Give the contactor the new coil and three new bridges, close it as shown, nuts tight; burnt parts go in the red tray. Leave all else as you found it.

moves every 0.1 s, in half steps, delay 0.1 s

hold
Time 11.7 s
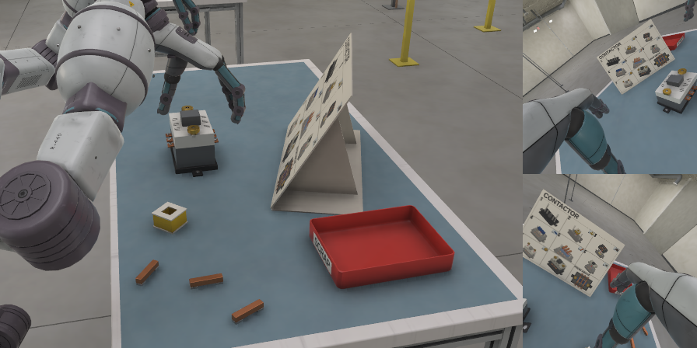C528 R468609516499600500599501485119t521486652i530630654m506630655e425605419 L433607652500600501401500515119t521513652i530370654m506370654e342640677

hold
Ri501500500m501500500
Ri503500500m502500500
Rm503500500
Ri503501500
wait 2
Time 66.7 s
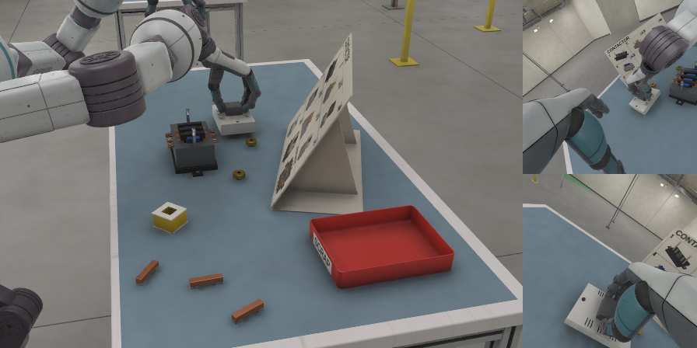C528 R479652621500600500598500521038t521529653i534587655m509588654e429592501 L436607668500600501401500515119t521514652i530370654m506370654e345640693

hold
hold
hold
hold
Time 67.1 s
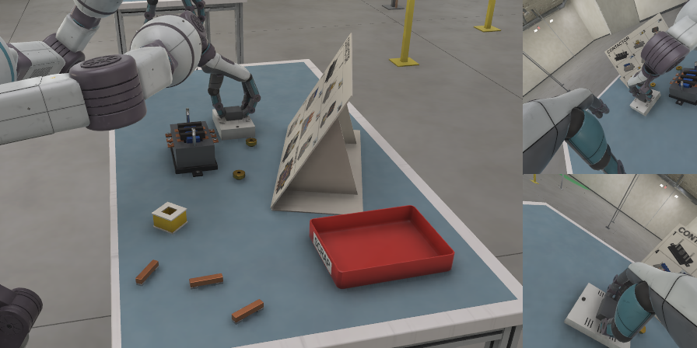C528 R479654621500600500598500521038t521529653i534587655m509588654e430593501 L435607668500600501401500515119t521514652i530370654m506370654e344640693

Rt502515497i499492498m500493498
Rt500501500i500500501m500499500
R501498502t500499500i500501500m500501500
R500494500
R500480500t500500499i500501500m500501500
R500460500i500501500m500501500
R500436500t500496500i500505500m500505500
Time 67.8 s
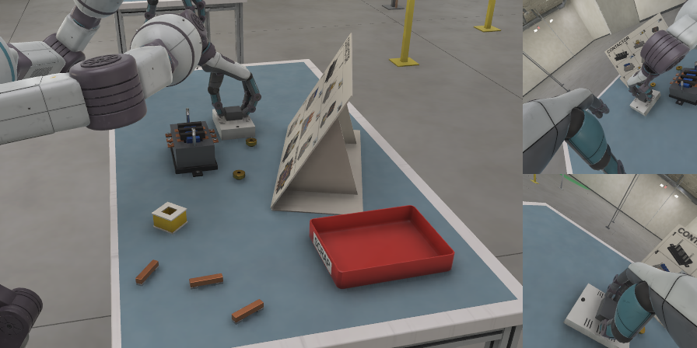C528 R479652621500600500598500521042t521527653i534589655m509590654e430593501 L435607668500600501401500515119t521514652i530370654m506370654e345640693

R499424498t500493501i500506500m500506500e494460502
R496424495e493456498
R491438489m500502500e495462491
R482456476
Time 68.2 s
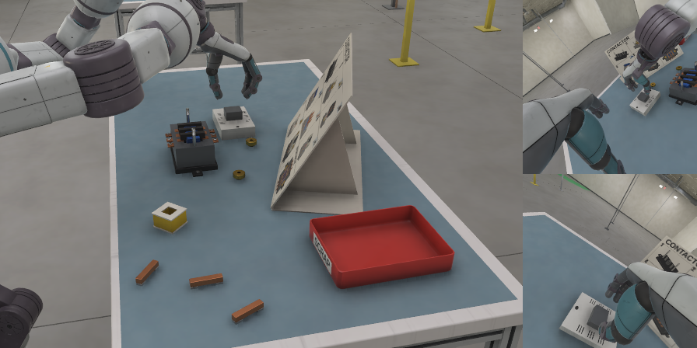C528 R478639621500600500598500521053t521521653i534595655m509595654e429586501 L435607668500600500401500515119t521514652i530370654m506370654e345640693

R475476461t501500500
R472486458
R478494464
R486498480
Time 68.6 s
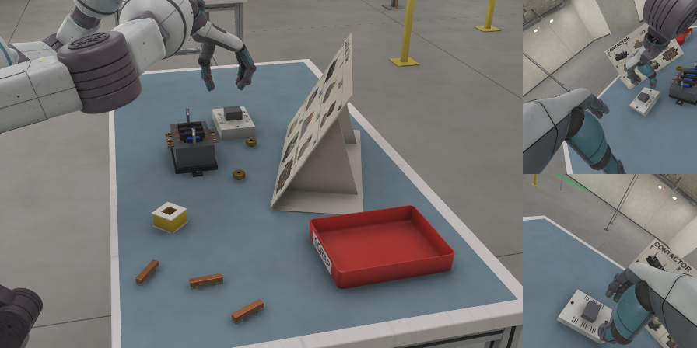C528 R474632615501600501598499521055t521520653i534595655m509596654e429582494 L435607668500600500401500515119t521514652i530370654m506370654e345640693

hold
hold
hold
hold
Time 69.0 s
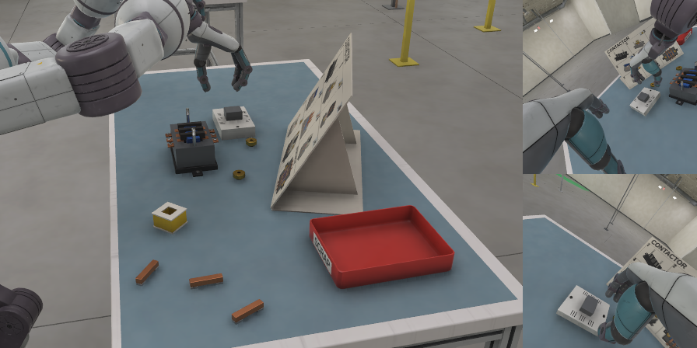C528 R472632612500600501598500521055t521520653i534595655m509596654e430582491 L435607668500600500401500515119t521514652i530370654m506370654e345640693

Rt500499500i500502500m500499500
Rt500492501i498510501m499489496
Rt500480501i494522501m498469475
Rt500471499i493528499m499461451
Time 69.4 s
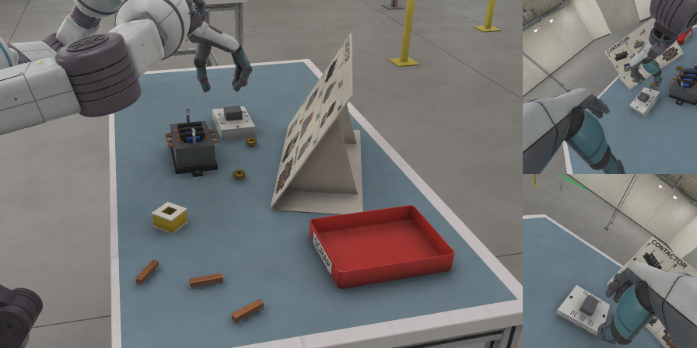C528 R472632612500600500598500521057t521519654i533599655m509593654e430582491 L435607668500600501401500515119t521514652i530370654m506370654e345640693

Rt500474498i493523497m501474452
Rt500484497i493512496m501489469
Ri495504498m501499486
Rm500499492
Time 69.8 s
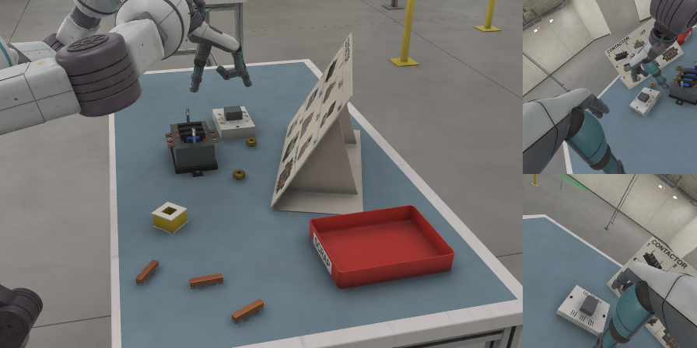C528 R472632612500600500598500521083t521488652i525628654m508555601e430582491 L435607668500600501401500515119t521514652i530370654m506370654e345640693

hold
hold
hold
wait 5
R495496494t500509502i500496501
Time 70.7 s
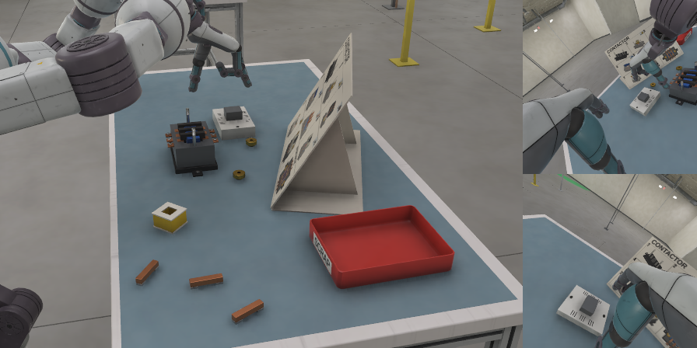C528 R472632612500600500598500521084t521486652i522627654m508554593e430582491 L435607668500600501401500515119t521514652i530370654m506370654e345640693

R490492485t500512502i500493501
R477492467t500514501i500490500e502488465
R465496446t500512500i499492499e502484443
R450498425t500510499e503486422
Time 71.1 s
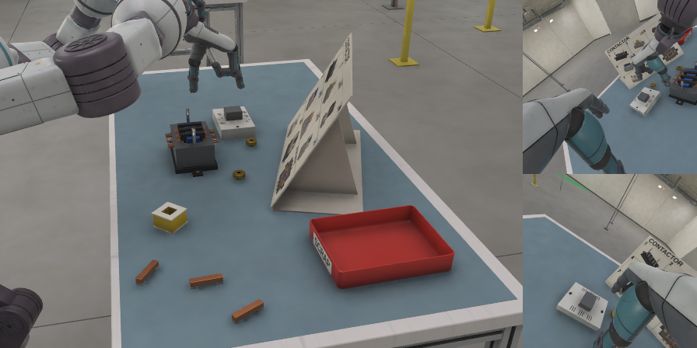C528 R469631608500600500598500521064t522500654i522615656m508554593e430581488 L435607668500600500401500515119t521514652i530370654m506370654e345640693

R442500413t500510500i500495499e501490408
R442500413t500505500i500493500
R449502423t500505500i500491500
R462506443t500504500i500495500
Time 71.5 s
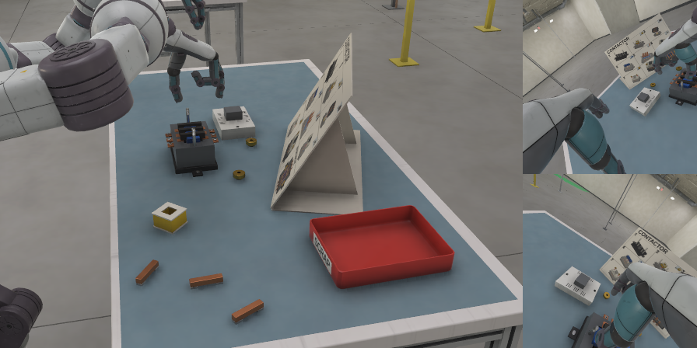C528 R458630591501600501598499521050t522510653i521607655m508554593e430578470 L435607668500600500401500515119t521514652i530370654m506370654e344640693

R475516464t500504500i500496500
R487526482i500497500
R495530494t500511499i501488499m501500497e502510496
R500522500t500501500i500499500m501500500e501504504
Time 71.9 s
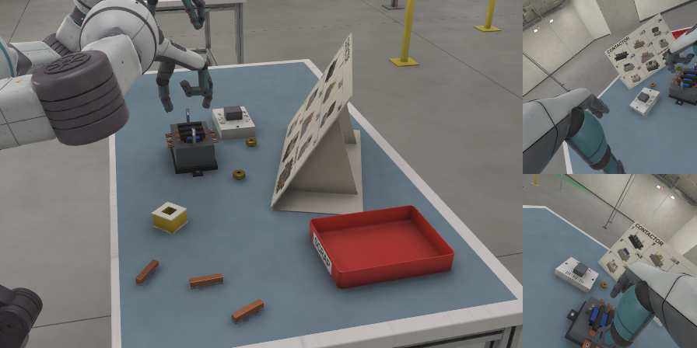C528 R454634584500600501598499521043t522514653i521601655m508554593e430580462 L435607668500600500401500515119t521514652i530370654m506370654e344640693

hold
Rm500500501
Rt500498500
hold
hold
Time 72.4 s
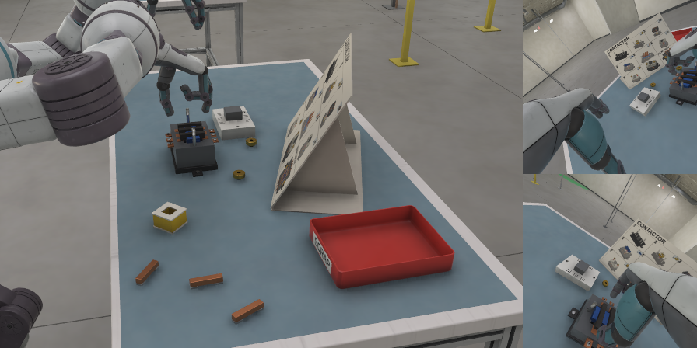C528 R454636584500600500598500521042t522515653i521601655m509554593e430581462 L435607668500600501401500515119t521514652i530370654m506370654e345640693

R498520501
R500538503
R500548503
R501540504
R500526503
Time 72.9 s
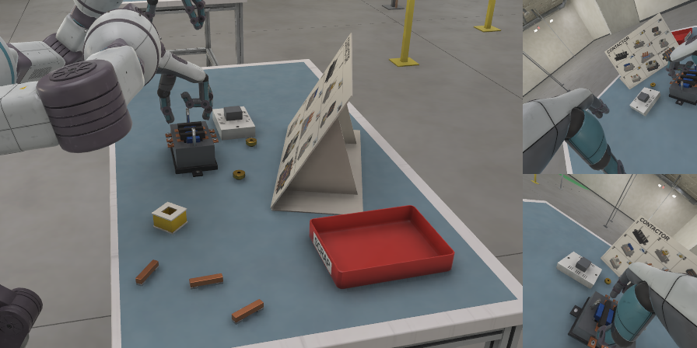C528 R454642585500600500598500521042t522515653i521601655m509554593e431584462 L435607668500600501401500515119t521514652i530370654m506370654e344640693

hold
hold
Rt500502500i500498500
Rt500506500i500495500
hold
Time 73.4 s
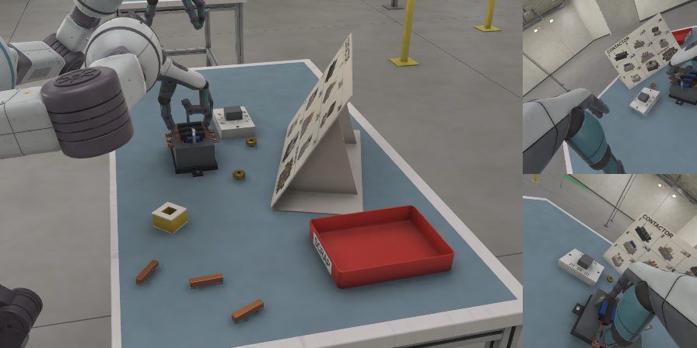C528 R454645585500600500598500521042t522515653i521601655m509554593e431586463 L435607668500600501401500515119t521514652i530370654m506370654e345640693

Ri500495500
Rt500504500i501495500
Ri500499500
Rt500502500i500496500
Rt501507499i501491499m500500497
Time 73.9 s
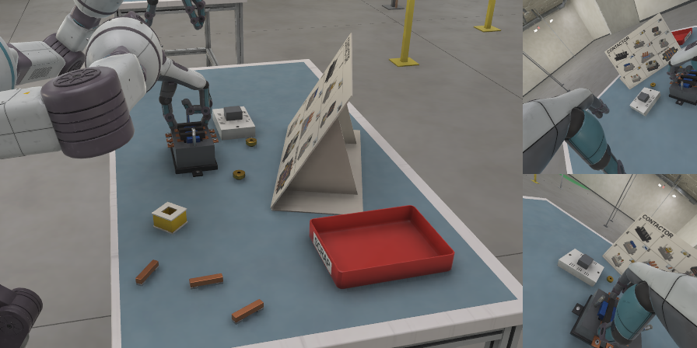C528 R454645585500600500598500521034t521520653i521596655m509554593e431586463 L435607668500600501401500515119t521514652i530370654m506370654e345640693

Rt501513498i502486498m500499496
Ri502486498
Rt501515498i502485498m500500496
R500490500m500500496e498490501
R500476500m500500496e496480498
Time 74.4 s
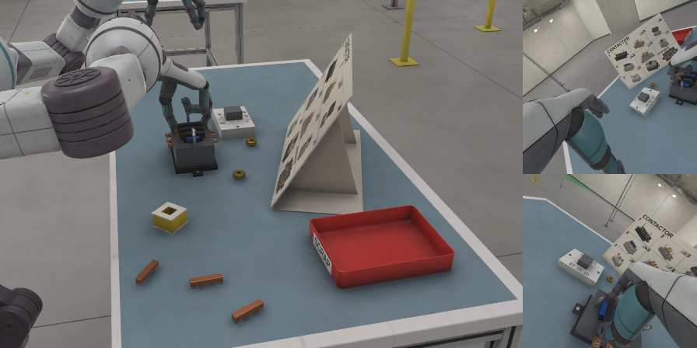C528 R454645585500600500598500521032t522521653i522594655m509554588e431586463 L435607668500600501401500515119t521514652i530370654m506370654e345640693

R500454497m500500496e493470495
R502440493
R506442476m500500496
R512452458
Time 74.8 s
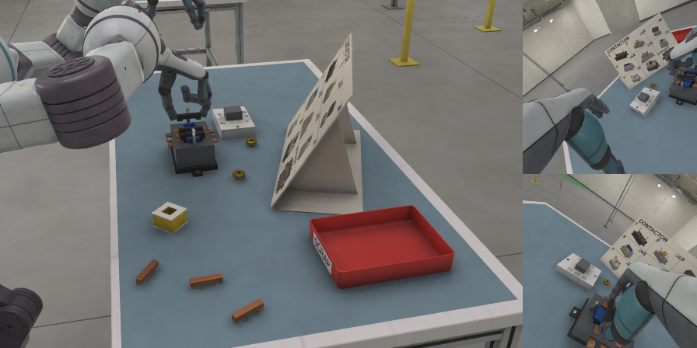C528 R454637584500600500598500521032t522521653i522594655m509554583e430581462 L435607668500600500401500515119t521514652i530370654m506370654e345640693

R519474432m500501497e488490432
R525490414e485500416
R529498400e480508402
R531500393e476514400
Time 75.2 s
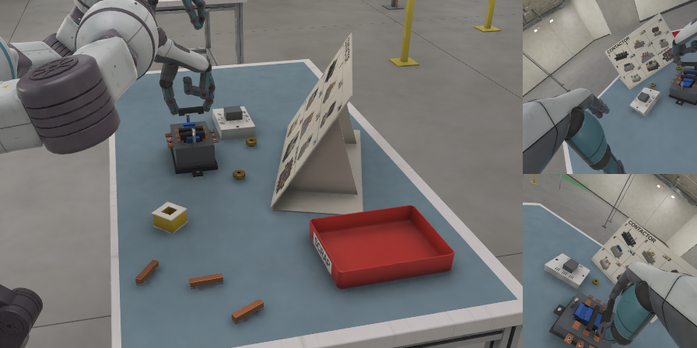C528 R457631572500600500598500521033t522521653i522594655m509555580e428579450 L435607668500600500401500515119t521514652i530370654m506370654e345640693

R534500388e468510394
R533502386m500501499
R533506386
R533506386e456518401
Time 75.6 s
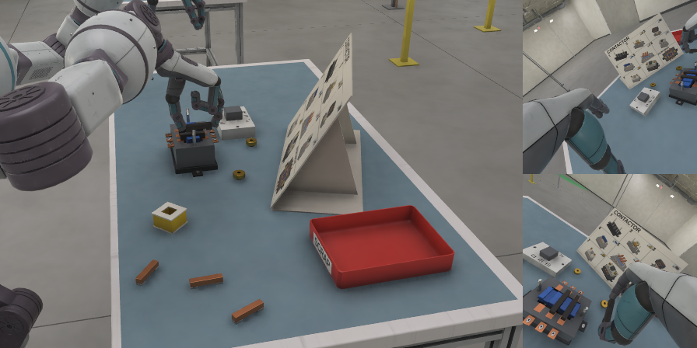C528 R464631550500600501598500521033t522521653i522594655m509555579e422582429 L435607668500600500401500515119t521514652i530370654m506370654e345640693

R533510386e453518406
R535510390e452520415
R546516396498500501500e457524427
R562514403e463524440
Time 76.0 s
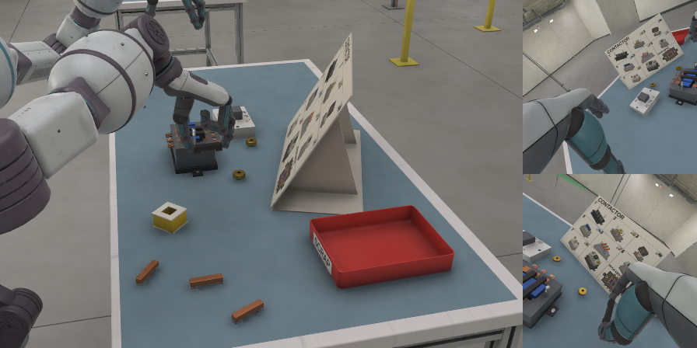C528 R471633527500600501598500521033t522521653i522594655m509556579e413587409 L435607668500600500401500515119t521514652i530370654m506370654e345640693

R580516418e475522461
R593516433e490520482
R605512451e504514502
R610516463e516520516
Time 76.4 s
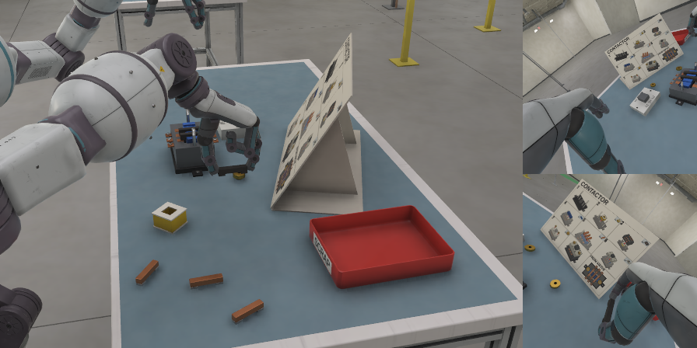C528 R486636510499600500598501521033t522521653i522594655m509556579e407591401 L435606668501600501401500515119t521514652i530370654m506370654e344640693

R613510470500500497500e522516526
R613514470e527520532
R615510472e528512539
R615512472e533516545
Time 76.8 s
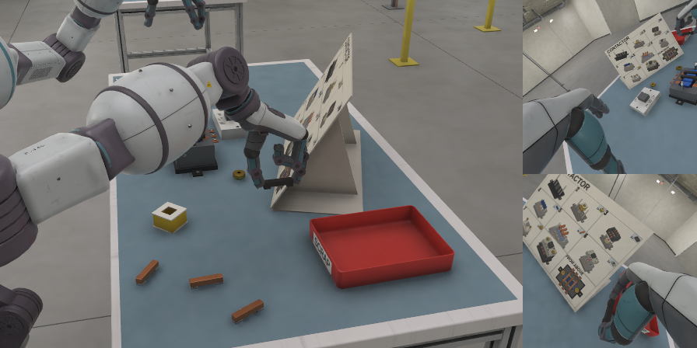C528 R508639502499600500598501522033t522521653i522594655m509556579e412594406 L435607668500600501401500515119t521514652i530370654m506370654e345640693

R615508472e530510548
R612520472e536522556
R610506476e532508560
R597514476
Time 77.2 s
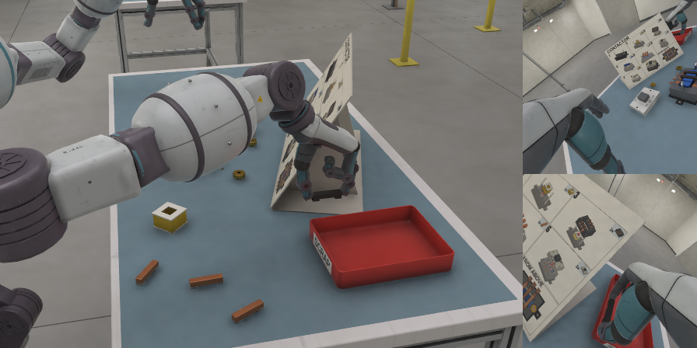C528 R531642496499600500598501522033t522521653i522594655m509556579e418597416 L435606668500600501401500515119t521514652i530370654m506370654e345640693

R577508483
R551516489
R529522497
R513524500
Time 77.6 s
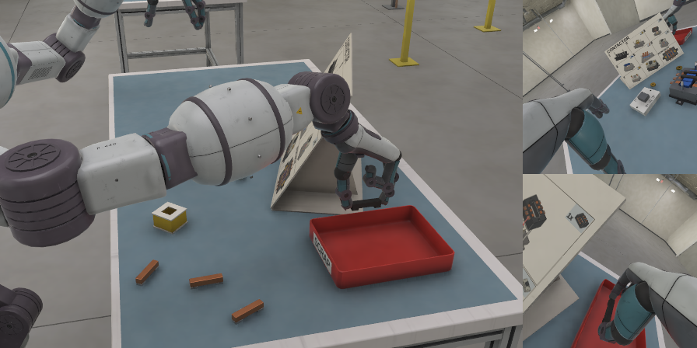C528 R547645492498600500598501522033t522521653i522594655m509556579e424600427 L435607668500600501401500515119t521514652i530370654m506370654e344640693

R503518503
hold
R498500501
hold
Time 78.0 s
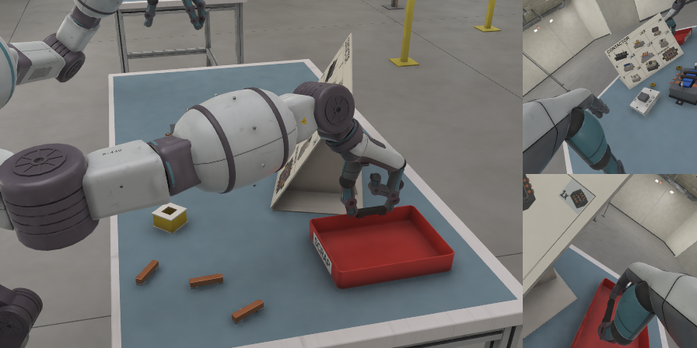C528 R549648492500600500598500522033t522521653i522594655m509556579e424602428 L435607668500600501401500515119t521514652i530370654m506370654e344640693

hold
R514506501
R527514504500498500500
R528528505
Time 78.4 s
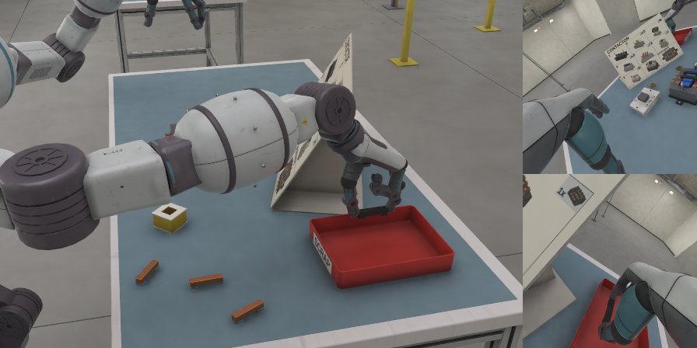C528 R550649492500600500598500522033t522521653i522594655m509556579e425603428 L435606668500600501401500515119t521514652i530370654m506370654e345640693

R521536503e505514519
R510542499t502515498e504516507
R503542497e500518500
R499538498e499518496
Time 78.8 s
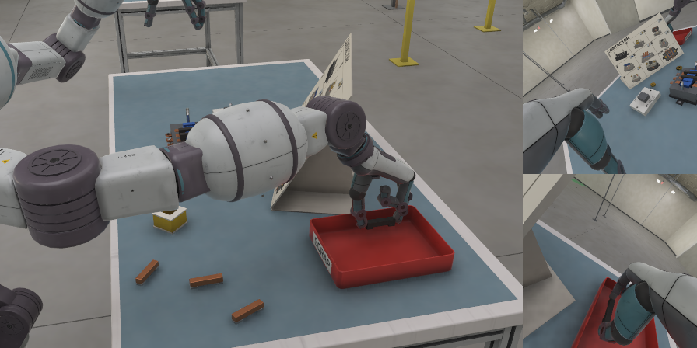C528 R554657492499600500597500522033t522521653i522594655m509556579e427606433 L435607668500600501401500515119t521514652i530370654m506370654e344640693

R500526500
hold
hold
hold
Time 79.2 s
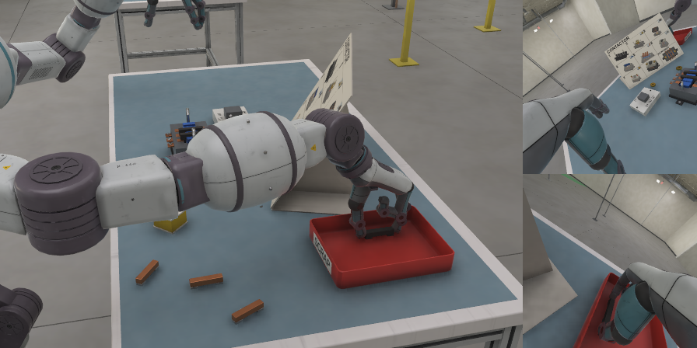C528 R554661492500600500597500522033t522521653i522594655m509556579e427608433 L435607668500600501401500515119t521514652i530370654m506370654e345640693

Rt501511499i501489499
Rt500504500i500496500
R500498500t500499500i500501500
R500494500
R500478500t500499500i500501500
R500456500t500499500
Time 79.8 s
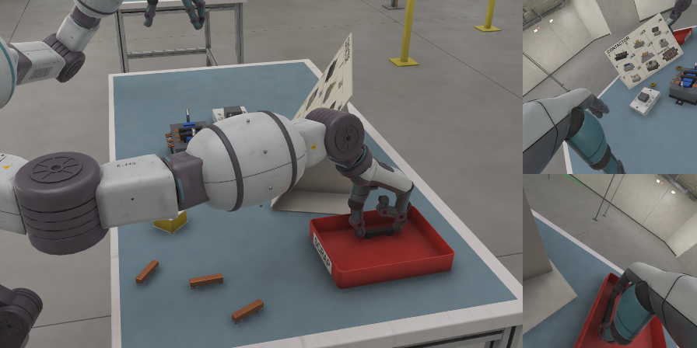C528 R554660492500600500597500522036t522519653i522596655m509556579e427608433 L435607668500600501401500515119t521514652i530370654m506370654e345640693

R498438501t500497500i500503500
R494434502t500495500i500505500m500499506
R480446504m500500507e490468482
R461460507t499498500m500500507e486472465
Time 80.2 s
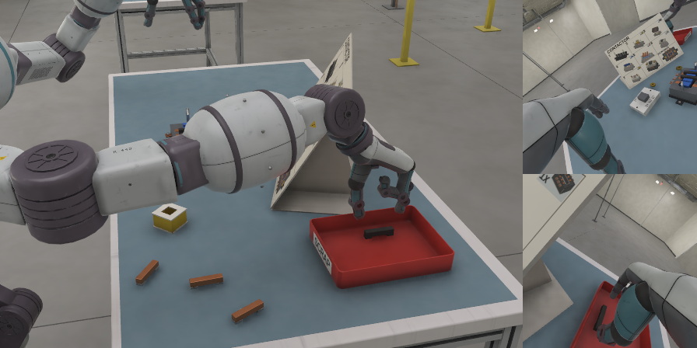C528 R553648493500600500597500522041t522516653i521600655m509555582e427604433 L435607668500600501401500515119t521514652i530370654m506370654e345640693

R435476510m500500507e475480442
R416484515m500499506e470488433
R399484519m500499506e461482426
R387486521
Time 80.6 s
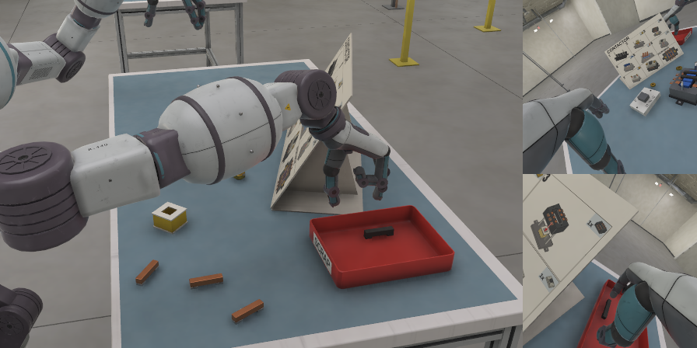C528 R539644495501600500598499522042t521515653i521601655m509555590e422599423 L435607668500600500401500515119t521514652i530370654m506370654e345640693

R383484522
R383484522e461484441
R384484524e465482449
R384482524e466484453
